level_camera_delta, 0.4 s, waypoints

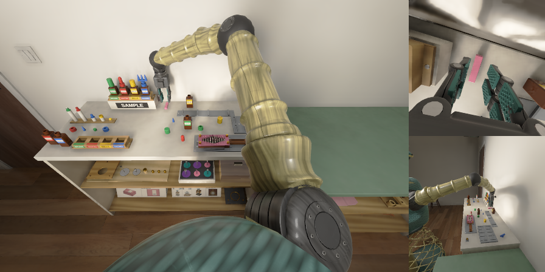R -246 531 862, 0 100 1, 100 0 1, 34. Base. Head -42 45. Camera 592, 0 71 70, 100 0 0

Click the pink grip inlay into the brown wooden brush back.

R498537500 B500500500
